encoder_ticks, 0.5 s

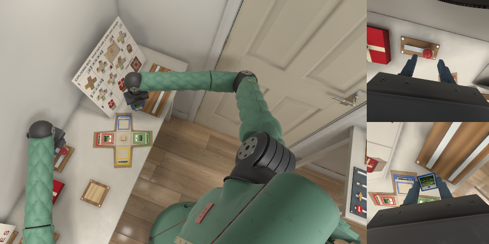R joints 19 55 -34 109 59 -93 71, 629 -412 872, -7 4 -100, -60 -80 1, 43. L joints 50 15 -62 82 49 -96 62, 807 -39 889, 0 0 -100, 14 -99 0, 52. Torso joints 849. Base. Camera 270 60 2076, 9 -39 -92, -87 -48 12
2262,2673,1663,3284,2721,992,2860,43,2613,2222,1342,2984,2605,950,2757,52,849,0,0,2048

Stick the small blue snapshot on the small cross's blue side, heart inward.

2283,2555,1629,3288,2592,956,3132,40,2613,2222,1342,2985,2604,949,2759,52,848,0,0,2048
